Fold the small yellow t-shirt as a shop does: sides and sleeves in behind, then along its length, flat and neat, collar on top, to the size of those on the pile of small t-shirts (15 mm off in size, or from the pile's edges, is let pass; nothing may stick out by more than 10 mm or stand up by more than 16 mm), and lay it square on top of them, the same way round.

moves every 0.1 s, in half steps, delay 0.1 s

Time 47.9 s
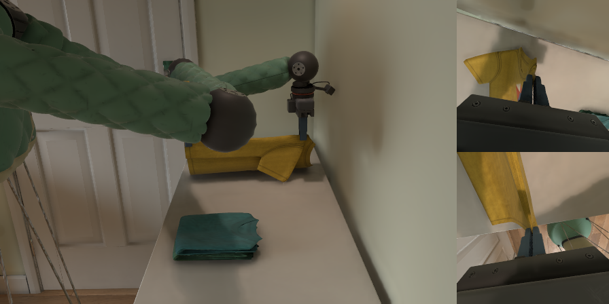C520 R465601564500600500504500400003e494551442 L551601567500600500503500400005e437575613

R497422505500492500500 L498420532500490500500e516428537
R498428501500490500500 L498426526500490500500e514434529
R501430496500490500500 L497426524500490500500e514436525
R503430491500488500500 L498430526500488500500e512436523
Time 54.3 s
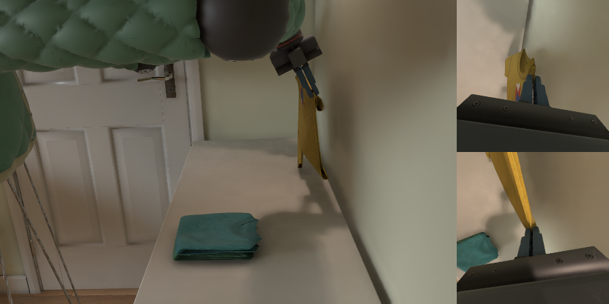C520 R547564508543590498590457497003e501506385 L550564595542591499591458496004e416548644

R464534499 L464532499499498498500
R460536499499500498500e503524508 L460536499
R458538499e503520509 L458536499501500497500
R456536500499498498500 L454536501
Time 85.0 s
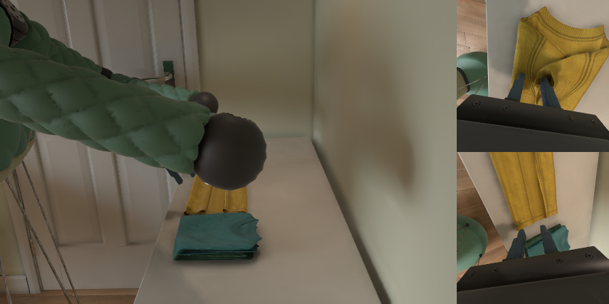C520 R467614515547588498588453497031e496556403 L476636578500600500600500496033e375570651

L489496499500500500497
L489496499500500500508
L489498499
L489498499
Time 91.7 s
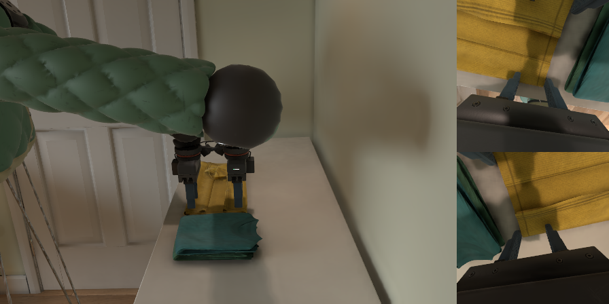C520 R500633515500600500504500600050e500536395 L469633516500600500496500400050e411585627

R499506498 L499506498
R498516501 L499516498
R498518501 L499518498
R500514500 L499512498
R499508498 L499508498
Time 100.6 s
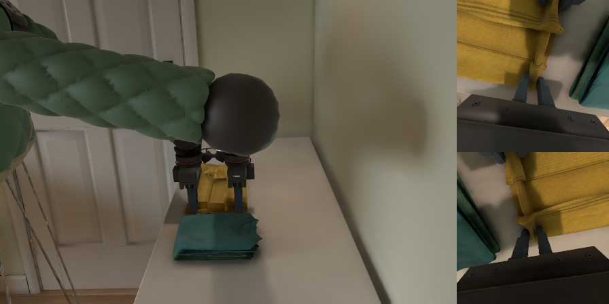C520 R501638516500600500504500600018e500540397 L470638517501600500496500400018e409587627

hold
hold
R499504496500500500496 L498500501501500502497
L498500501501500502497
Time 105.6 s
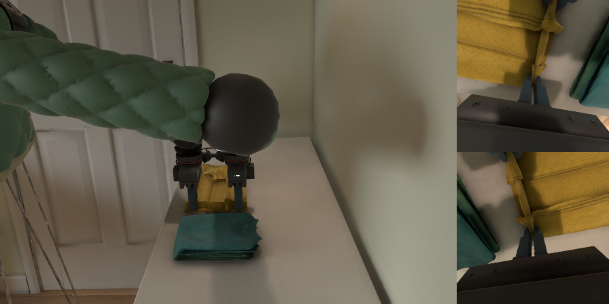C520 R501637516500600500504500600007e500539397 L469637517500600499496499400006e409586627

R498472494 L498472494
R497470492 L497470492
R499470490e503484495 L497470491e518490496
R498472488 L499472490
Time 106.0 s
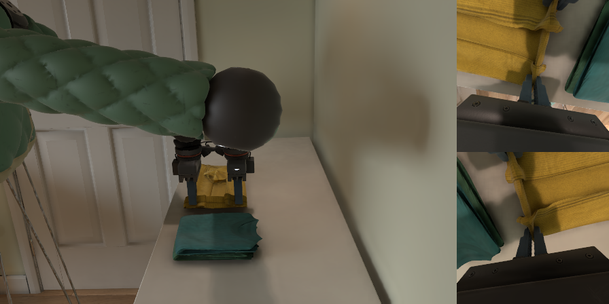C520 R500631515500600500504500600007e500535395 L469631516500600500496500400006e412585627

R498470488 L499470490
R498470488 L498470488
R498470486 L498468486
R497468484 L497468484
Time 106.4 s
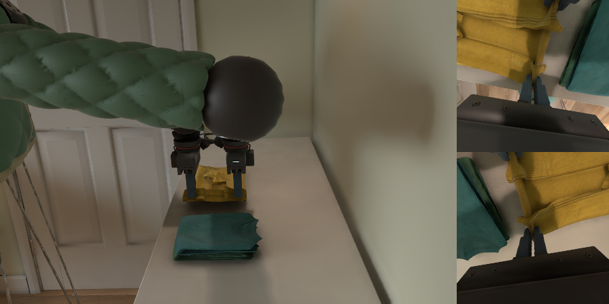C520 R500625512500600500504500600007e500532392 L469624514500600499496499400006e415584626

R497468484 L499470484
R499468485 L499470484
R499472485 L497472484
R497472484 L497472484
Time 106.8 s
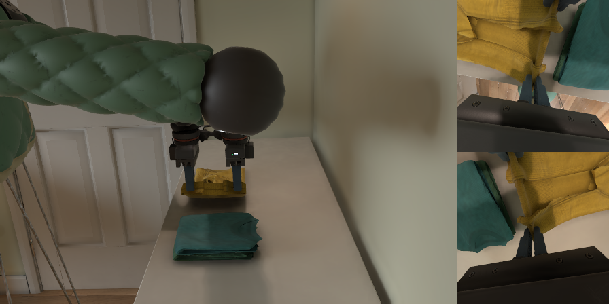C520 R500619510500600500504500600007e500528388 L469619511500600500496500400006e418583623

R497474484 L498472486
R498474486 L499474485e525484492
R498474486 L499476485e528476497
R499476485e499486490 L498476486e528474497
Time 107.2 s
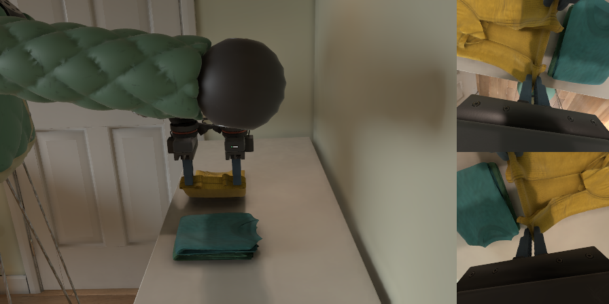C520 R500614507500600500504500600007e500525385 L469614508500600500496500400006e423580622

R499476484 L498476486e528474497
R498476486 L498476486e528472495
R498478486 L497478484e527474493
R498478486 L497478484e527474493
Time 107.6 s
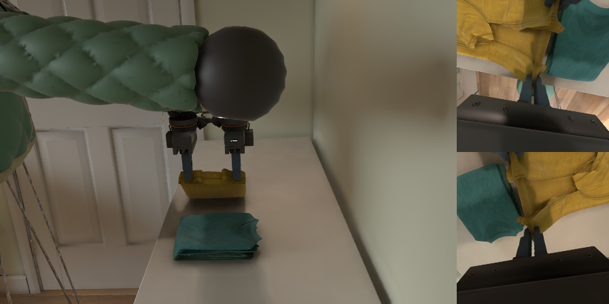C520 R500609504500600500504500600007e500522382 L469609505500600500496500400006e429574622

R497480484 L497478484e525476494
R499480484 L498480486e520484491
R498480486 L499480485e518492490
R498480486 L497482484e520488489
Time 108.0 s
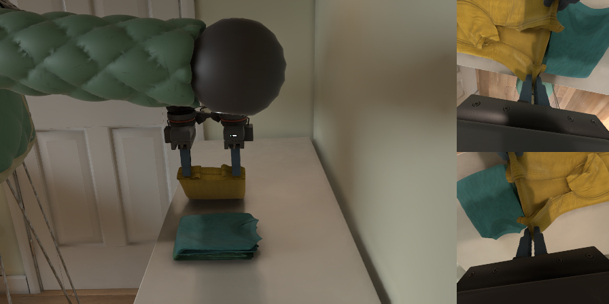C520 R500605501500600500504500600007e499519378 L469605502500600500496500400006e433571620

R498482486 L498482486e521480493
Le513484496
hold
L497498499
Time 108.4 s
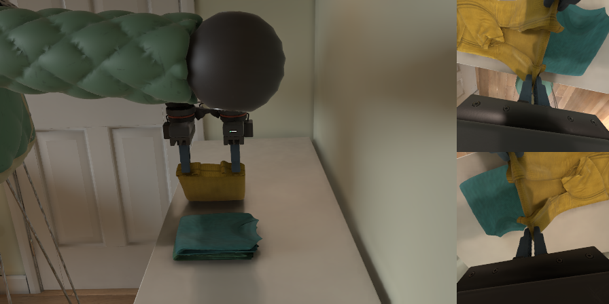C520 R500603499500600500504500600007e499518377 L469603500500600500496500400006e436568620

R497496499
hold
hold
hold
R499498511498500501500 L499496511498500501500
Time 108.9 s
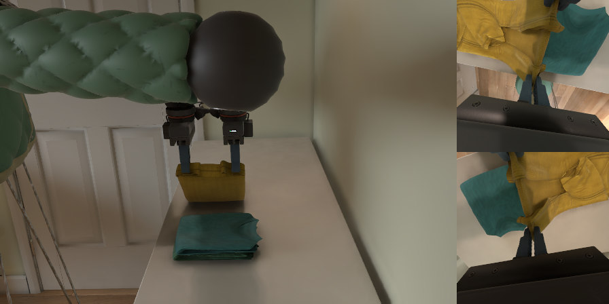C520 R500603499500600500504500600007e499518376 L469603500500600500496500400006e436568620

R499498523496500499500 L499496523496500499500
R499496530494500500500 L499498530494500500500
R497496530494500500500 L499498530494500500500
R499496528494500500500 L499496528496500499500
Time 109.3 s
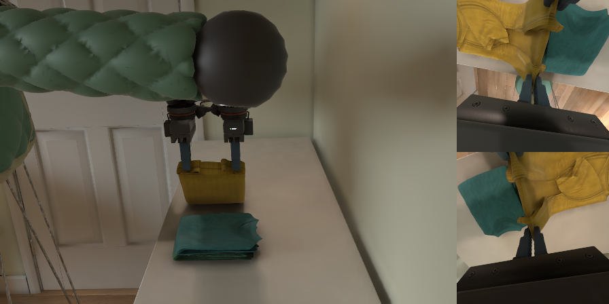C520 R500603505500600496504504600007e501518384 L469603506500600495496495400006e430566626

R499496528494500500500 L498496526496500499500
R500496525496500499500 L498498526494500500500
R500498525496500499500 L499498523494500500500
R497498524494500500500 L500496525494500500500
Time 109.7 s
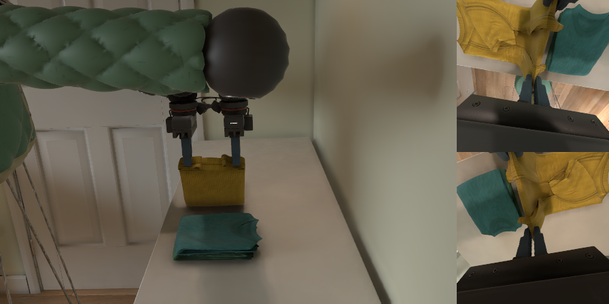C520 R500603510500600492504508600007e502518393 L469603512500600492496492400006e423565632

R498498526494500500500 L498496526494500500500
R498496526494500500500e505498547 L498498526494500500500
R497496524494500500500 L497498524494500500500
R499498523491500499500 L499498523492500501500
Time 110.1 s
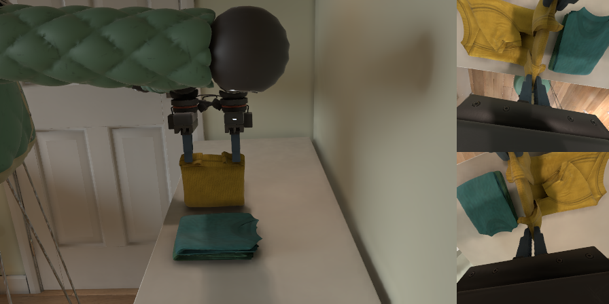C520 R500603517499599486504514599007e503517402 L469602519500599486496486401006e416563638

R499502523489500499500 L499500523489500499500
R498504526487500500500 L499506523487500500500
R497508524487500500500 L498508526485500501500
R497510524487500500500 L497510524487500500500
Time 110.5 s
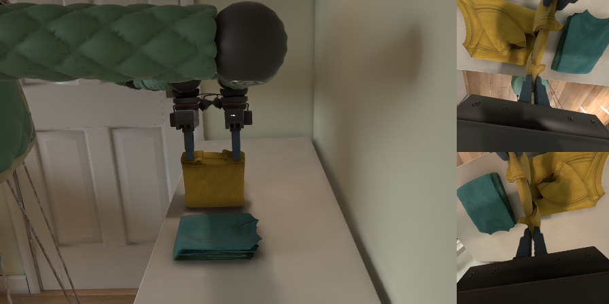C520 R500604522499598479504521598007e504517413 L469604523499598478496478402006e406562644

R499512523487500500500 L499512523487500500500
R499514522487500500500 L499514522487500500500
R497516522487500500500 L499516522487500500500
R499514522487500500500 L499516522487500500500
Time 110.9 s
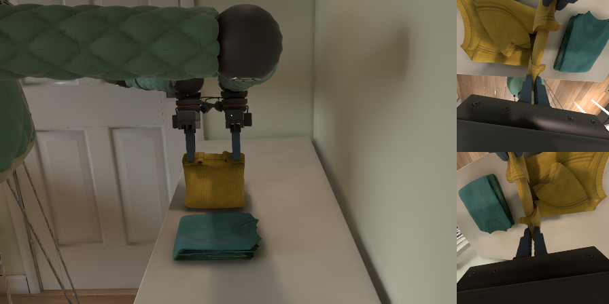C520 R500608528499595468504532595007e503519425 L469608530499595468496468405006e397560649

R501514521487500500500e492510564 L498514520485500501500
R498516520485500501500 L498516520485500501500
R498516520485500501500 L498516520485500501500e466492513
R498518520485500501500 L499518522485498501500
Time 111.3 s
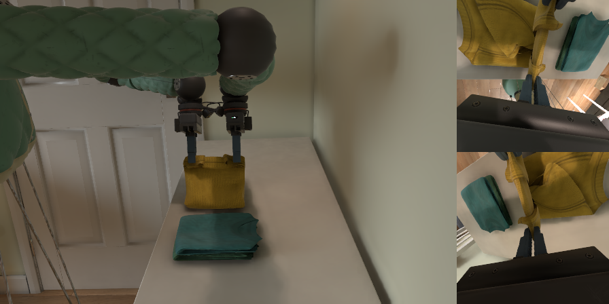C520 R500612533498591459504541591007e501520437 L469611534499591460496460409006e388559653

R498518520485500499500 L498520520485498501500
R498520520485500499500 L500522519485500501500
R500520519487500500500 L499520517485500501500
R499522515485500501500 L499520517485500501500
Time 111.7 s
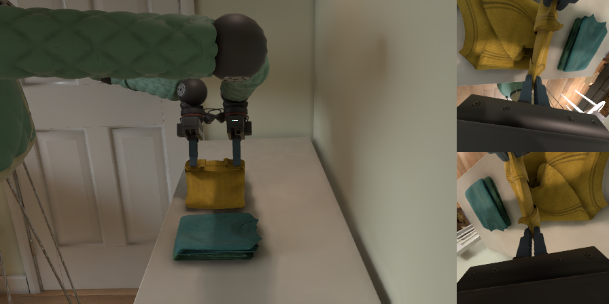C520 R501617538498586449504551586007e498524448 L470617540498586449497449414006e381558655

R497522516485500501500 L497522516485500499500
R499520515485500501500 L498520513485500499500
R498520513485500499500 L499520515485500501500
R497520511489498499500 L500520513487500500500
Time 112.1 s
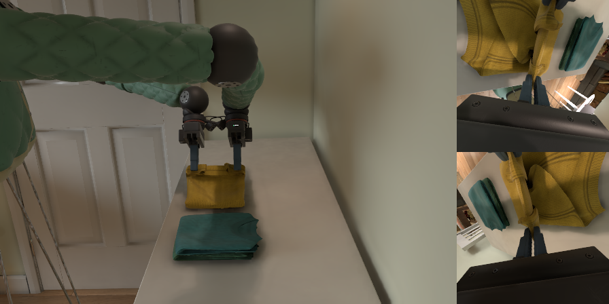C520 R501622542497580440504560580007e494528459 L470621543498580440497440420006e375558656

R499518511492498501500 L499520511492500501500
R501518508492500501500 L498518507492500501500
R499518509491500499500 L498518507492500501500
R499516509491500499500 L499518509492500501500
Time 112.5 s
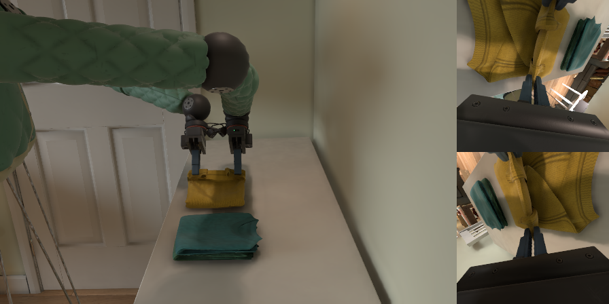C520 R501627545497575434503566575007e491533465 L470627546497575434497434425006e372559656

R499516509492500501500e473522547 L499516509492500501500
R497516505492500501500 L498518507491500499500
R499514503493500498500 L499514504493500498500
R497508503 L499508503496500499500
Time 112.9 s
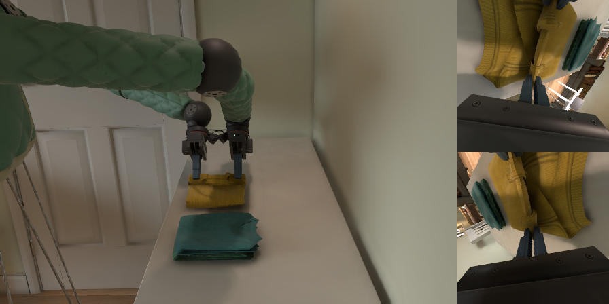C520 R501631547497571430503570571007e488535472 L470631548498571430497430429006e370561656

hold
R499498496
L499496496
hold
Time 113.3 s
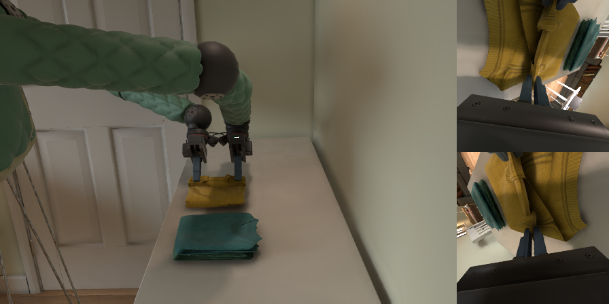C520 R501632547497571430503570571007e487536472 L470631548498571429497429429006e370561656

hold
R498496501498500501500 L498496501
R499496503498500501503 L499496503500500500510
R499496503500500500500 L498496501500500500503
